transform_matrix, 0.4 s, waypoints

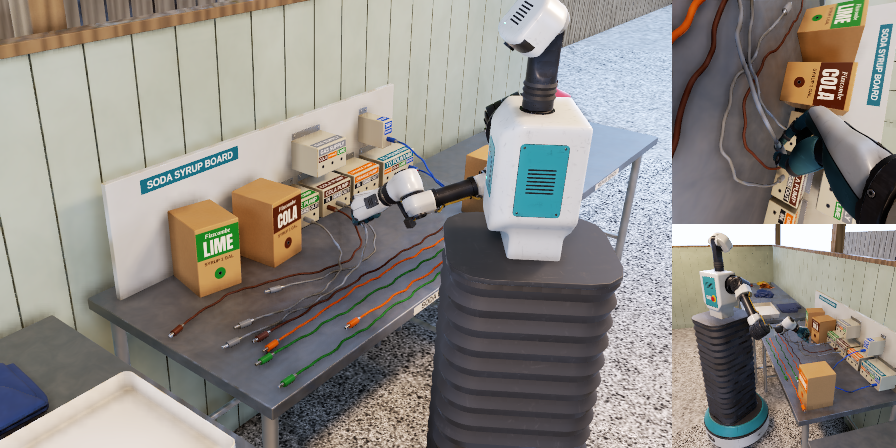R 352 -491 102, 16 -69 -71, 93 34 -13, 3, tips 15 34 124, 17 59 126, 7 45 63, -10 43 56, -22 42 51. Base. Camera 274 1458 1053, 7 -89 -44, -100 -8 1
matrix: -0.330 0.931 0.159 0.352 0.638 0.344 -0.690 -0.491 -0.696 -0.126 -0.707 0.102; gripper: 0.003; thumb: 0.015 0.034 0.124; index: 0.017 0.059 0.126; middle: 0.007 0.045 0.063; ring: -0.010 0.043 0.056; little: -0.022 0.042 0.051
base: 0.000 0.000 0.000

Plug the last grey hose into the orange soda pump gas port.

matrix: -0.329 0.931 0.158 0.353 0.638 0.343 -0.689 -0.491 -0.696 -0.126 -0.707 0.101; gripper: 0.000; thumb: 0.018 0.047 0.120; index: 0.019 0.044 0.121; middle: 0.007 0.045 0.062; ring: -0.010 0.044 0.055; little: -0.021 0.042 0.051
base: -0.011 -0.017 0.000
